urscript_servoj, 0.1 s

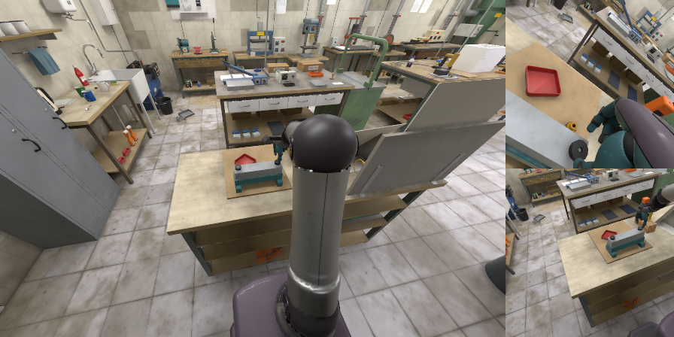R joints 4 26 -13 92 29 29 -34, 625 -100 177, 0 0 -100, 100 -2 0, 26, tips 15 19 124, 15 75 125, 6 43 75, -10 40 67, -22 39 60. Torso joints 678. Base. Camera 23 137 708, 71 -14 -69, -19 -98 0
servoj([0.0732, 0.4623, -0.2282, 1.6010, 0.5016, 0.5015, -0.5943])
rq_move(187)
set_thumb([0.015, 0.019, 0.124])
set_index([0.015, 0.075, 0.125])
set_middle([0.006, 0.043, 0.075])
set_ring([-0.010, 0.040, 0.067])
set_little([-0.022, 0.039, 0.060])
set_torso([0.678])
set_base([0.000, 0.000, 0.0000])

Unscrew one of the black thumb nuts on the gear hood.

servoj([0.0729, 0.4639, -0.2305, 1.6015, 0.5014, 0.4983, -0.5915])
rq_move(186)
set_thumb([0.015, 0.018, 0.124])
set_little([-0.021, 0.039, 0.060])
set_base([0.000, 0.000, -0.0001])
